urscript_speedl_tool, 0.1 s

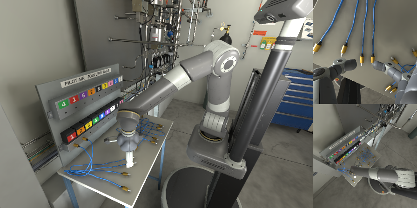R -111 563 516, -7 99 13, -27 -15 95, 37, tips 0 -31 158, 30 125 157, 0 29 160, -30 122 159. Camera 1353, 3 45 89, 100 -6 0

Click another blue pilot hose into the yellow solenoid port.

speedl(in_tool([0.005, -0.003, 0.057, 0.07, -0.06, 0.11]), a=5)
rq_move(194)
set_thumb([0.000, 0.000, 0.000])
set_index([0.000, 0.000, 0.000])
set_middle([0.000, 0.000, 0.000])
set_ring([0.000, 0.000, 0.000])
